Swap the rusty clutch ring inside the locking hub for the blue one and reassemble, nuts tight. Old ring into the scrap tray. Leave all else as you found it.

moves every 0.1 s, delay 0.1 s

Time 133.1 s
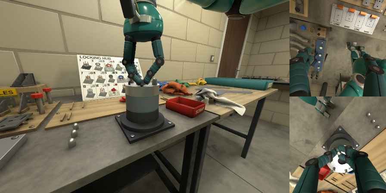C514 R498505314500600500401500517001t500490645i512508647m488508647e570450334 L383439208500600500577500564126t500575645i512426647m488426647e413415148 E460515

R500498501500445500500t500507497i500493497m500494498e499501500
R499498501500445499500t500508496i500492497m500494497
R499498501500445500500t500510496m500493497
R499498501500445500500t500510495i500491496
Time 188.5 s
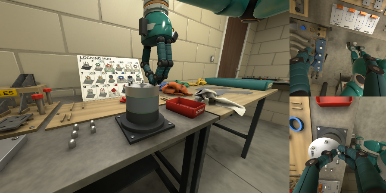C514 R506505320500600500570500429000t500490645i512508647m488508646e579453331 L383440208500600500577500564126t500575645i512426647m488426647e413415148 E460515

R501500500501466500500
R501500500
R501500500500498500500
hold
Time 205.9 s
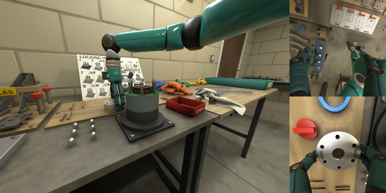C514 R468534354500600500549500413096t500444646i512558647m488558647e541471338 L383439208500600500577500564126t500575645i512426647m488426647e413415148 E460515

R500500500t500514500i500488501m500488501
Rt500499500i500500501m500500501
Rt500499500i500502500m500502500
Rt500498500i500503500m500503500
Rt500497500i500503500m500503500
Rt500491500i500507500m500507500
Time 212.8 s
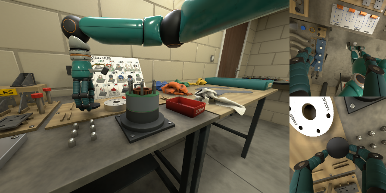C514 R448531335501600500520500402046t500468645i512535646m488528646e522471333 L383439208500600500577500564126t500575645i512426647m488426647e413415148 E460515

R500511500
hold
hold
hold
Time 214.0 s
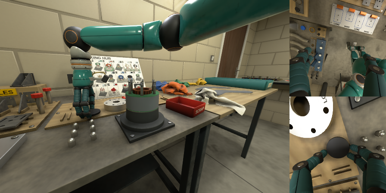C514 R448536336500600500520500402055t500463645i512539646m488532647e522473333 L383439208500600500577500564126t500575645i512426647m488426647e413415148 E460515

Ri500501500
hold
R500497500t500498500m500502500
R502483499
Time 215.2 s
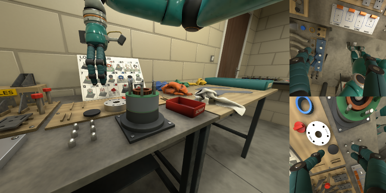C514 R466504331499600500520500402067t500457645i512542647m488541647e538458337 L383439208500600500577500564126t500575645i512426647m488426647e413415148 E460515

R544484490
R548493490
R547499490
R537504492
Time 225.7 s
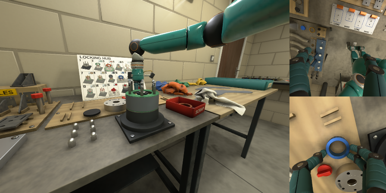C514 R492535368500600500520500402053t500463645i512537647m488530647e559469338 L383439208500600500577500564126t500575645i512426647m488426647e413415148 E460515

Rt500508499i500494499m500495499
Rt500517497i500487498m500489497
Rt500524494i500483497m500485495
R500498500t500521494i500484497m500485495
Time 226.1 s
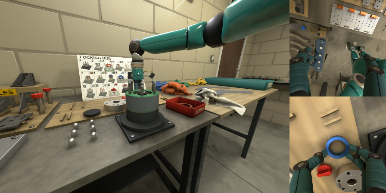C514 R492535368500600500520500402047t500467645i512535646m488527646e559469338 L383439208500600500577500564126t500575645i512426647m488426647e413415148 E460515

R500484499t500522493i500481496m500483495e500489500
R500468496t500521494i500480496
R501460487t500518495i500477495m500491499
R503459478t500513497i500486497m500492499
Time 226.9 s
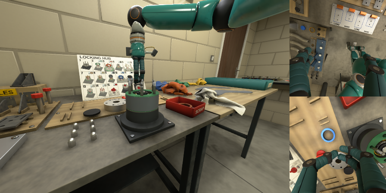C514 R493510358500600500520500402005t500489642i512514644m488509644e564458337 L383439208500600500577500564126t500575645i512426647m488426647e413415148 E460515

R500501500500500500500i500498501m500499501
Rt500504500i500495500m500496500
R500500500t500505500i500495500m500496500
R500500500t500505500i500495500m500496500
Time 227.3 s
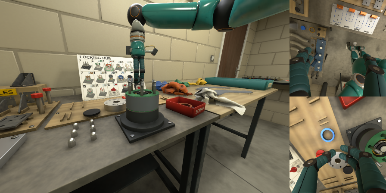C514 R493510357500600500520500402007t500487645i512514647m488510646e564458337 L383439208500600500577500564126t500575645i512426647m488426647e413415148 E460515

Rt500504500i500495500m500496500
R501500504t500493500i500505500m500509500
R504500518t500483500i500515500m500518500
R507505529t500475500i500523500m500526500
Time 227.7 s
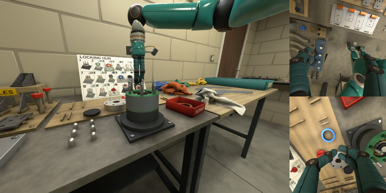C514 R493510359500600500520500402006t500488645i512512647m488510646e564458337 L383439208500600500577500564126t500575645i512426647m488426647e413415148 E460515

R506519526t500473500i500527500m500528500
R504529517t500480500i500521500m500521500
R502529508
R500521502
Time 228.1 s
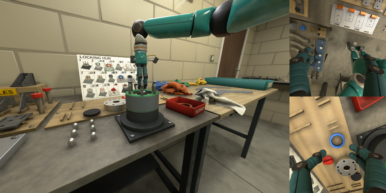C514 R496519369500600500520500402062t500459646i512539647m488539647e563462337 L383439208500600500577500564126t500575645i512426647m488426647e413415148 E460515

R500511499i500502500
hold
hold
R501513501
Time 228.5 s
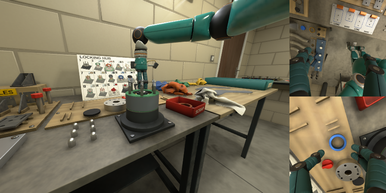C514 R496523369500600500520500402068t500457646i512542647m488542646e563464337 L383439208500600500577500564126t500575645i512426647m488426647e413415148 E460515

R501525501
R500527500
R500521500t500504500i500496500m500496500e500505500
R500512500t500505500i500495500m500495500
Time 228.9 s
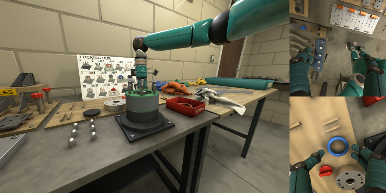C514 R496532369500600500520500402068t500457646i512542647m488542646e563468337 L383439208500600500577500564126t500575645i512426647m488426647e413415148 E460515

R500504500t500505500m500495500
Rt500505500i500495500m500495500
Rt500505500i500495500m500495500
Rt500505500i500495500m500495500
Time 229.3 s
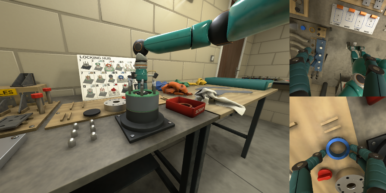C514 R496535369500600500520500402057t500463646i512537647m488536646e563468338 L383439208500600500577500564126t500575645i512426647m488426647e413415148 E460515

Rt500505500i500500499m500495500
Rt500500499m500495500
Rm500495500
Rt500504499i500497500m500498500
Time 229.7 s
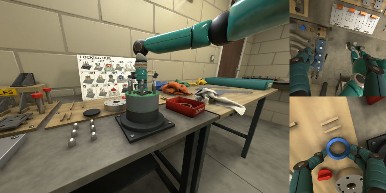C514 R496535369500600500520500402052t500465646i512537646m488532647e563468337 L383439208500600500577500564126t500575645i512426647m488426647e413415148 E460515

Rt500514497i500491499m500493498
Rt500523495i500485498m500487497
R500497500t500524494i500483497m500484496
R500483499i500482497m500483496
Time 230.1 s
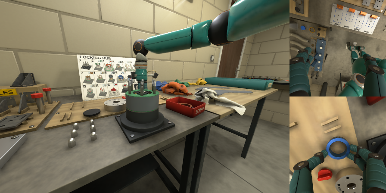C514 R496535369500600500520500402049t500468645i512536646m488531646e563468337 L383439208500600500577500564126t500575645i512426647m488426647e413415148 E460515

R500468496i500481497
R500460487
R500458477i500481496
R500458474
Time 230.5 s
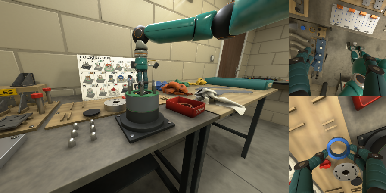C514 R496521365500600500520500402048t500468645i512536647m488531646e565464337 L383439208500600500577500564126t500575645i512426647m488426647e413415148 E460515

R500459473
R500461472e505481496
R500463469
R500474463
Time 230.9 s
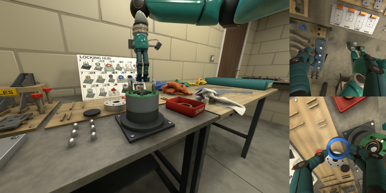C514 R496503352499600500520501402048t500468645i512536647m488531646e567456335 L383439208500600500577500564126t500575645i512426647m488426647e413415148 E460515

R500487456
R500495454
R501498455
R500502464
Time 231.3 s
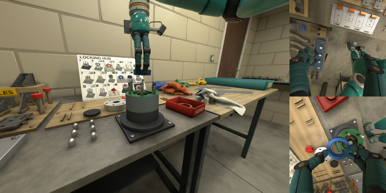C514 R496498333500600500520500402048t500468645i512536647m488531646e569452334 L383439208500600500577500564126t500575645i512426647m488426647e413415148 E460515

R500504475
R500503487
hold
hold
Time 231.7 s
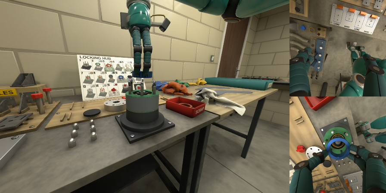C514 R496499324500600500520500402048t500468645i512536647m488531646e568452334 L383439208500600500577500564126t500575645i512426647m488426647e413415148 E460515

hold
R499505500504502500500
R499511500508503501500
R500514499511502502500
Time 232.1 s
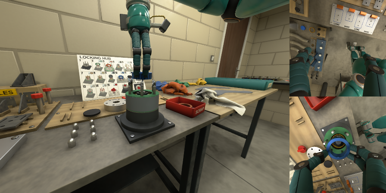C514 R495501324500600504518504402048t500468645i512536647m488531646e568452334 L383439208500600500577500564126t500575645i512426647m488426647e413415148 E460515

R501514498511500503500
R501514498509500502500e500501500
R500514498506500501500e499502501
R499510499503500501500e498501500
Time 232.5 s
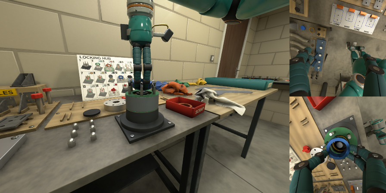C514 R496507324497598519517519403048t500468645i512536646m488530646e568453335 L383439208500600500577500564126t500575645i512426647m488426647e413415148 E460515

R499507500
R500503500
R500503499
R499501498
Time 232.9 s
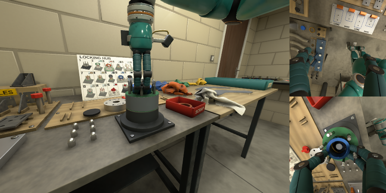C514 R496510324496598520517521404048t500468645i512536646m488530646e568454335 L383439208500600500577500564126t500575645i512426647m488426647e413415148 E460515

R500500497
R500500497
R500500498498500499500
R499501500495500499500
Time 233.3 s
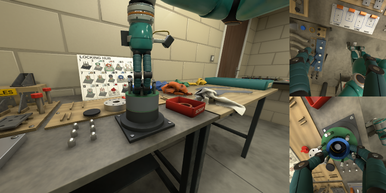C514 R496510323496598520517520404048t500468645i512535646m488530646e568454335 L383439208500600500577500564126t500575645i512426647m488426647e413415148 E460515

R499501501492500499500
R499501501491500499500
R499502502492501498500
R499502502492501498500
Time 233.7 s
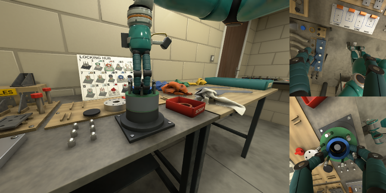C515 R496511323498600509517509402048t500468645i512536646m488530646e569455335 L383439208500600500577500564126t500575645i512426647m488426647e413415148 E460515

R499502503492500499500
R499503503495500499500
hold
R499502501
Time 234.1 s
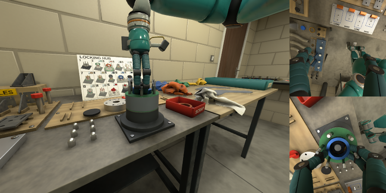C514 R495512324500600500517500401048t500468645i512536646m488530646e569456335 L383439208500600500577500564126t500575645i512426647m488426647e413415148 E460515

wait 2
R499500501
R499499501
R500499502
R502499502
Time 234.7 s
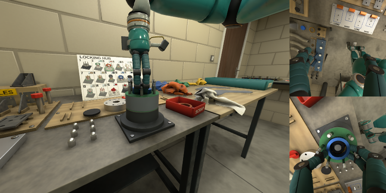C514 R495512324500600500517500401048t500468645i512536646m488530646e569456335 L383439208500600500577500564126t500575645i512426647m488426647e413415148 E460515

R502500502
R502501502
hold
R502501501
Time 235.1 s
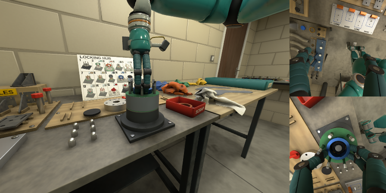C514 R496512325500600500517500401048t500468645i512536646m488530646e570456335 L383439208500600500577500564126t500575645i512426647m488426647e413415148 E460515

R502502501
R501502501
R501502500
R501502500
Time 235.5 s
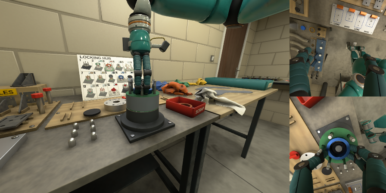C514 R496512325500600500516500401048t500468645i512535646m488530646e570456335 L383439208500600500577500564126t500575645i512426647m488426647e413415148 E460515

R500502500
R499501500
hold
hold
R500500500500500500500
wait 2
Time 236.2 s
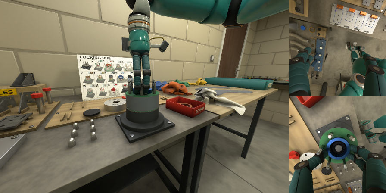C514 R496512325500600500516500401048t500468645i512535646m488530646e569456335 L383439208500600500577500564126t500575645i512426647m488426647e413415148 E460515

hold
Rt500519496i500484497m500486497
Rt500508499i500493499m500494499
Rt500499500i500501500m500501500
Rt500498500i500502500m500502500
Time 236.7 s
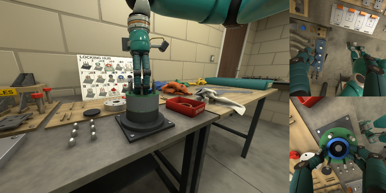C514 R496512325500600500516500401049t500467646i512536646m488530646e569456335 L383439208500600500577500564126t500575645i512426647m488426647e413415148 E460515

Rt500497500i500503500m500503500
Rt500497500i500504500m500504500
Rt500493500i500507500m500510500
Ri500508500m500511500
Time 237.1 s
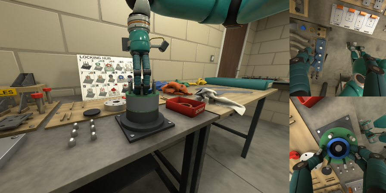C514 R496512325500600500516500401056t500463646i512539646m488534646e569456335 L383439208500600500577500564126t500575645i512426647m488426647e413415148 E460515

Ri500507500m500510500
Ri500505500m500507500
R500499500i500502500m500502500
R500489500i500499500m500498500
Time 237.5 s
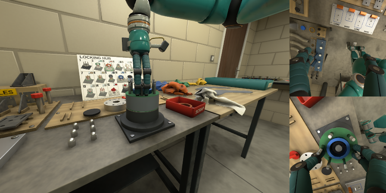C514 R496512325500600500516500401070t500458646i512547646m488544646e569456335 L383439208500600500577500564126t500575645i512426647m488426647e413415148 E460515

R499477500t500499500i500497500
R494470501t500501500i500498500m500499500
R486469503500499500500t500506499i500495500m500496500
R472479505t500499500m500499500
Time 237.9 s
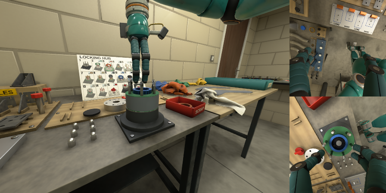C514 R494502325500600500517500401069t500458646i512546646m488542646e568453335 L383439208500600500577500564126t500575645i512426647m488426647e413415148 E460515

R459492508500499500500t500498500
R453501510500498500500i500499500
R453505510e454503501
R458515509501499500500
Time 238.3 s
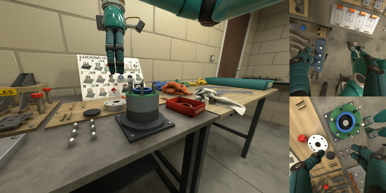C514 R476499329500600499519499402066t500458646i512542646m488541646e551454337 L383439208500600500577500564126t500575645i512426647m488426647e413415148 E460515

R463526508
R466535507
R468535507500500501500
R470535507
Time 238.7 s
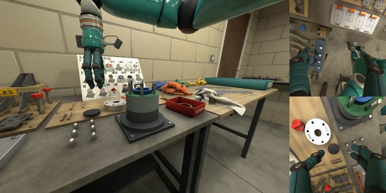C514 R460511333501600500520500402067t500457646i512542646m488541646e535459336 L383439208500600500577500564126t500575645i512426647m488426647e413415148 E460515

R471533506
R477526504
R484518503
R491508502
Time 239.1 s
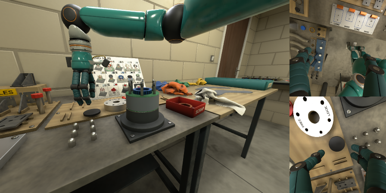C514 R449524335500600500520500402067t500457646i512542646m488541646e524467334 L383439208500600500577500564126t500575645i512426647m488426647e413415148 E460515

R497503501
R500500500
hold
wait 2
R501512500
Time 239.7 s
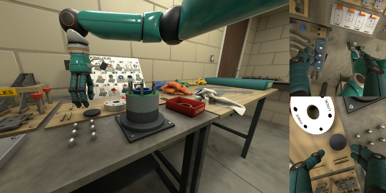C514 R447525336500600500520500402067t500457646i512542646m488541646e522468333 L383439208500600500577500564126t500575645i512426647m488426647e413415148 E460515

R502524500e502509501
R502527500e501510501
R500520501t500504500i500496500m500496500
R500512500t500505500i500495500m500495500
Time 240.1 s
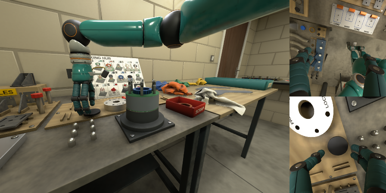C514 R448533336500600500520500402067t500457646i512542646m488541646e522471334 L383439208500600500577500564126t500575645i512426647m488426647e413415148 E460515

Rt500505500i500495500m500495500
R500500500t500505500i500495500m500495500
Rt500505500i500495500m500495500
Rt500505500i500495500m500495500
